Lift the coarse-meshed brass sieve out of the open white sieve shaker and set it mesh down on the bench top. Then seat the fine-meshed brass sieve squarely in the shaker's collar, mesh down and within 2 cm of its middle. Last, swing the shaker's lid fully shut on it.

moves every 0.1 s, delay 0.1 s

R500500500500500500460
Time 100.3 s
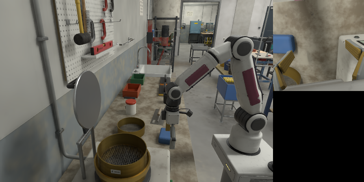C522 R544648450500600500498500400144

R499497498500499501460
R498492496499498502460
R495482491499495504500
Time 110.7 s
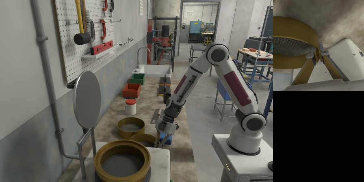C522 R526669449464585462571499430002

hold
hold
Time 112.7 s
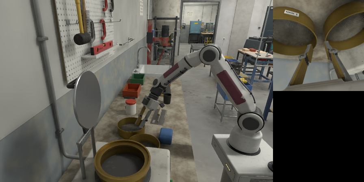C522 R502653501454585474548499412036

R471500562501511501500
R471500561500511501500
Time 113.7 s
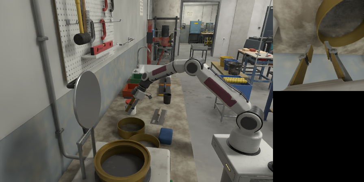C522 R484653540449585485527499404036

hold
R500501499
R501504498
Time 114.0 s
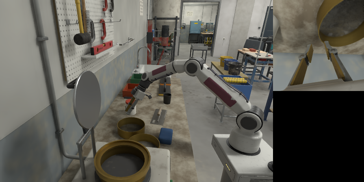C522 R484653540449585485527500404036

R502509497
R504519496
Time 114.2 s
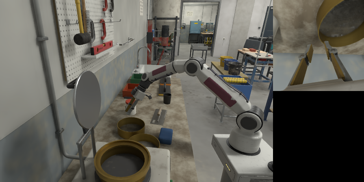C522 R484654539449585485527500404036

R504528496
R503532497
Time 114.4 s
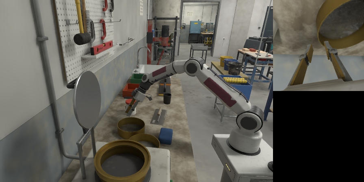C522 R485658539449585485527500404036

R502530498
R500524499
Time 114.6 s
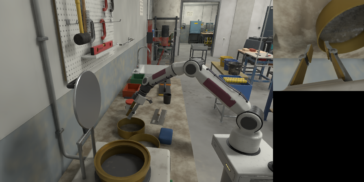C522 R486664538449585485527500404036

R500517500
R500510500
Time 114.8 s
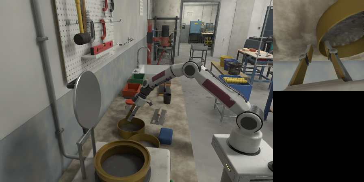C522 R485667538449585485527500404036

hold
hold
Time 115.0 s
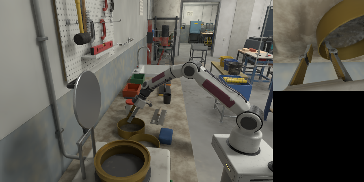C522 R486669538449585485527500404036

R500500500500500500464
hold
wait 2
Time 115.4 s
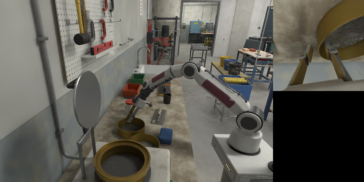C522 R486669538449585485527500404036

hold
hold
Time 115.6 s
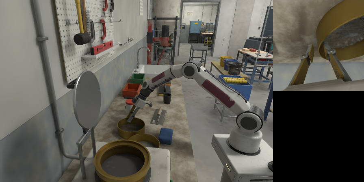C522 R486669538449585485527500404005

hold
hold
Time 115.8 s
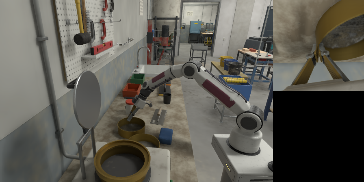C522 R486669538449585486527500404002

hold
R500497500
R500493500
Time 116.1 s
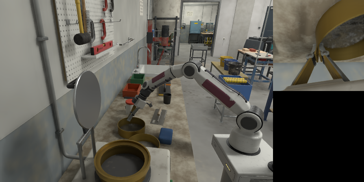C522 R486669538449585486527501404002

R500485500
R500477500
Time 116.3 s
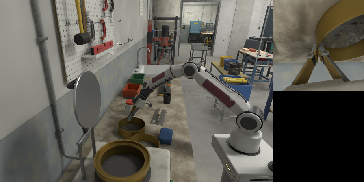C522 R486668538449585486527501404002

R500473500
R500472500
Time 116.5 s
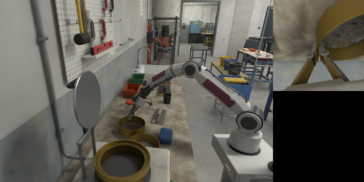C522 R485664538449585486527501404002

R501477500
R500483500
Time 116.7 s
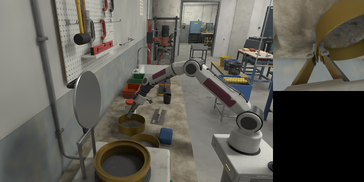C522 R485659538449585486527501404002

hold
R500495500
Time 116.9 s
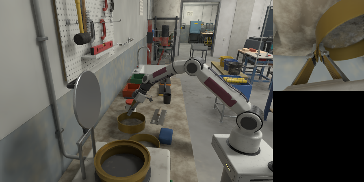C522 R486657538449585486527501404002

hold
R501499500498501500500
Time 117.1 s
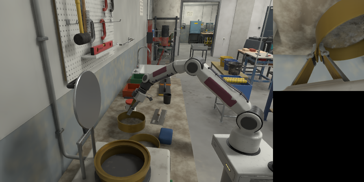C522 R485656538449585486527501404002

hold
hold
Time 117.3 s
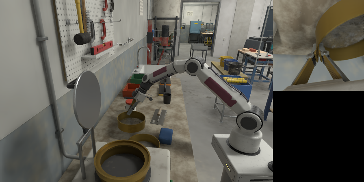C522 R486656538449585486527500404002

R500495496
R500491491
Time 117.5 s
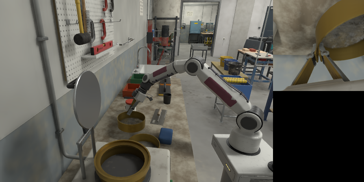C522 R486656538449585486526500404002

R499481481
R500474472
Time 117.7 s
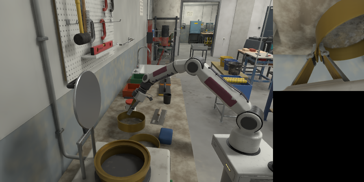C522 R485654537449585486526500404002

R499463462
R500458456499499499500
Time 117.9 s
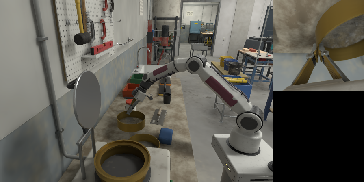C522 R485650532449585486526500404002

R499454451
R500454450
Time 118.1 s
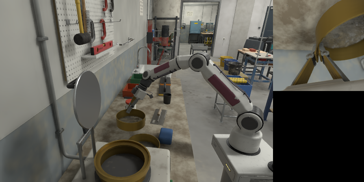C522 R485643524449585486527500404002

R499455448
R499457448
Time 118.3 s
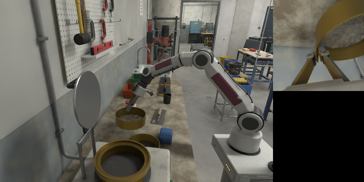C522 R485635515449585486527500404002

R499459446
R499461445
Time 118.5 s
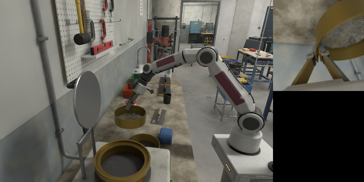C522 R485628506449585486527500404002

R499463443
R499465441
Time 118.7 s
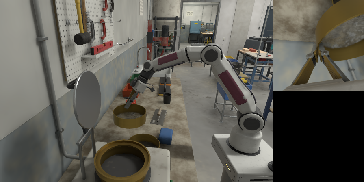C522 R484621497449585486527500404002

R499468440
R499470439
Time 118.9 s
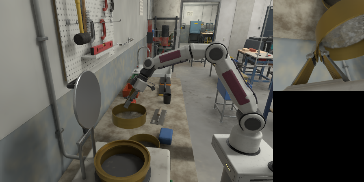C522 R484615486449585486527500404002

R499474438
R499476436
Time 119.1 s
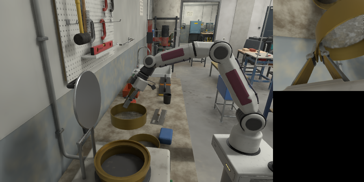C522 R484610476449585486527500404002

R498480435
R498483434
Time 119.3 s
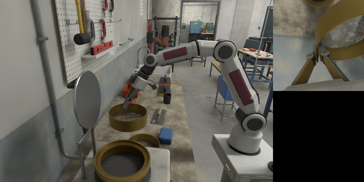C522 R484607465449585486527500404002

R498487433
R499490433
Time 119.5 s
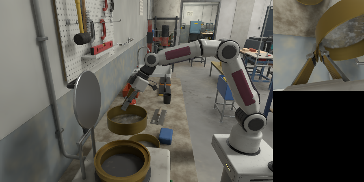C522 R483604454449585486527500404002

R499493433
R499497433
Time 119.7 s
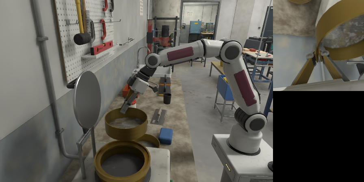C522 R483602442449585486527500404002

R499502434
R498505438
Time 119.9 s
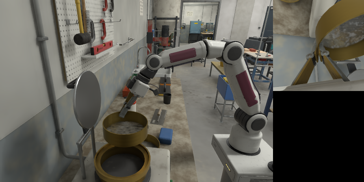C522 R483602431449585486527500404002

R498512450
R496518465
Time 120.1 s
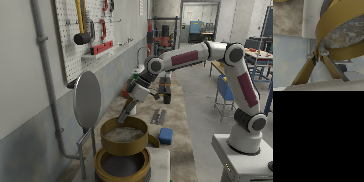C522 R482603420449585486527500404002

R496520481
R497517491
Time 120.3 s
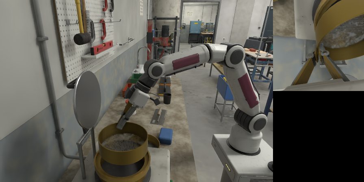C522 R482607414449585486527500404002

R498510497499500500500
hold
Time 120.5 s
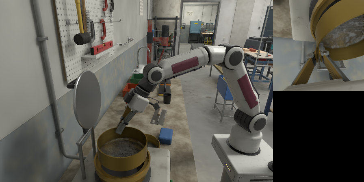C522 R481610413449585486527500404002

hold
hold
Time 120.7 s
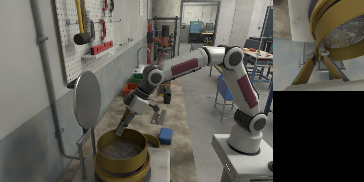C522 R481610413449585486527500404002

hold
R500501500
R500503500
R500506500
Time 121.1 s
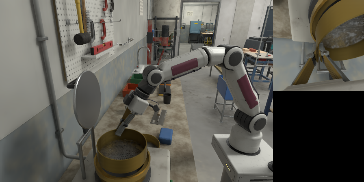C522 R481611413449585486527500404002

R501506500
R501506500499500500500
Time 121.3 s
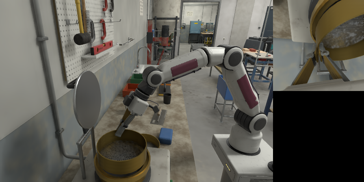C522 R481612413449585486527500404002

R501505500
R500505500
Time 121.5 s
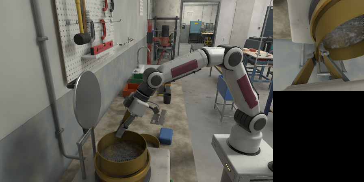C522 R481613413449585486527500404002

R500506500
R500506500
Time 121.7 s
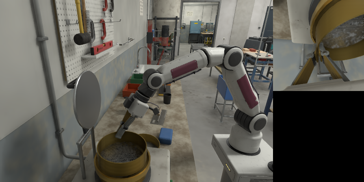C522 R481614413449585486527500404002

R501506500
R500505500
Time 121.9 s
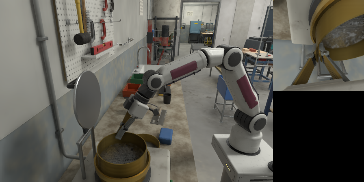C522 R481616413449585486527500404002

R500505500
R500505500
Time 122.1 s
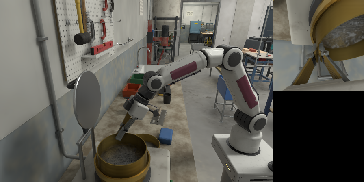C522 R481616413449585486527500404002

R501507500
R500499500
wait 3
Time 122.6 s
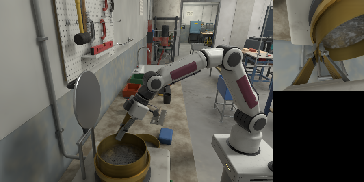C522 R481616413449585486527500404002

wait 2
R500500500500500500530
hold
R501500499
